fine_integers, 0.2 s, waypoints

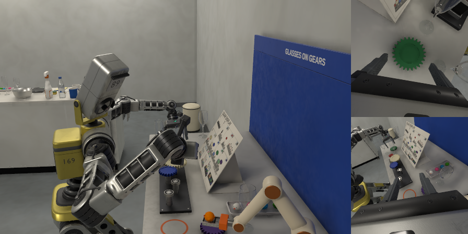R 306 -426 342, 46 73 -51, 85 -53 1, 52. L 526 356 59, 3 -50 -87, -100 -7 0, 110. Base. Camera 5 -1307 769, 28 91 -31, 95 -30 -2
30647,-42605,34192,-20799,-11592,-11946,5185,52581,35616,5945,20014,-18604,5346,11000,0,0,0

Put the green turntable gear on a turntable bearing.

30691,-42648,34193,-20806,-11450,-12020,5185,52799,34973,3846,20232,-18435,5363,11000,21,-7,-7
